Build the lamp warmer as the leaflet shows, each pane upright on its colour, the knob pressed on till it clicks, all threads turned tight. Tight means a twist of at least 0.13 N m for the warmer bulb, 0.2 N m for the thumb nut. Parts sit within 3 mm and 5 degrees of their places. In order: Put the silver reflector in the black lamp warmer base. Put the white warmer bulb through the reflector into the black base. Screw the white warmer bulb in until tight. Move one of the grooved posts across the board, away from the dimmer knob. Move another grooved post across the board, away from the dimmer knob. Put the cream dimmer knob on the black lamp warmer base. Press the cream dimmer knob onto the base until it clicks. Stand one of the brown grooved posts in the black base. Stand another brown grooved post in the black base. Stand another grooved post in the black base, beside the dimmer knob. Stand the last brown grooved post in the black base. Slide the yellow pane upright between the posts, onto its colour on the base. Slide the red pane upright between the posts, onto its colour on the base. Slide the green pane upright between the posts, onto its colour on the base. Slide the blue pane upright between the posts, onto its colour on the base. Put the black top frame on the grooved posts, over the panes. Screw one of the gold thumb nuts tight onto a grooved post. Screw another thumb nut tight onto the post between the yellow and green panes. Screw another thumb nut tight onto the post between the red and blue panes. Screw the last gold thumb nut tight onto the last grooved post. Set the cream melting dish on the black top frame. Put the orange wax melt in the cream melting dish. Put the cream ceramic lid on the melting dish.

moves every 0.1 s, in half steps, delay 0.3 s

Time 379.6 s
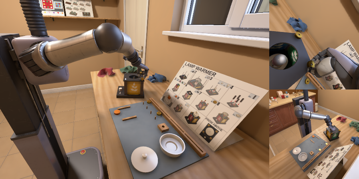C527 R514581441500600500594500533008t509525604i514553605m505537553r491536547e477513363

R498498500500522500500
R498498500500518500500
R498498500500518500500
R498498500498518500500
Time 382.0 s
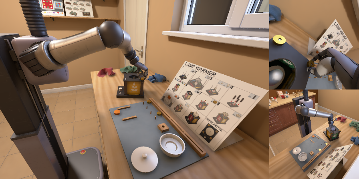C527 R514581441500600500598500478009t511524604i514553605m505537553r491536547e476512375

Rt509521493i502482494
R498496502t501502500i500498500
Rt500499500i500501500
R498492500t501498500i500502500
R496480500t502497500i500503500
R498466496500502500500t502493500i500507500m500500502r500499502
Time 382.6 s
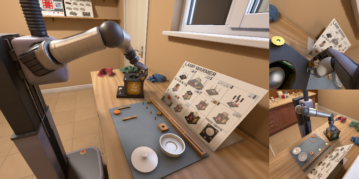C527 R515581441501600500597499477011t509523604i514555605m505537553r491536547e476512376

R505462480500512500500t502492500i499509500m500500505r500498505
R515468457500524500500t501495500i499505500m500499506r500498505
R529494428500542500500t501498500m500499506r500499505e502502468
R537522405500554500500t501500500m500500504r500499504e507516463
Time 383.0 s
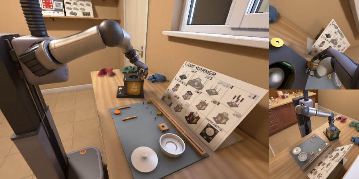C527 R514578440501600500597499476019t511517604i513560605m505537554r491536548e476510375

R542546391500562500500e511530463
R544558386498564500500m500500501r500500502e511534465
R544564386498564500500m500500501e512540469
R544566385498564500500
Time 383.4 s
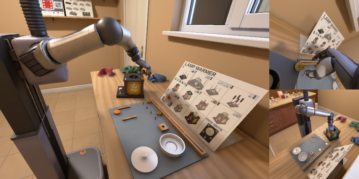C527 R519577429500600500589500455024t512514604i513564605m505536561r491534554e476511369

R544568386500564500500
R542568389500562500500
R539564397500558500500
R533556409500550500500e507544485
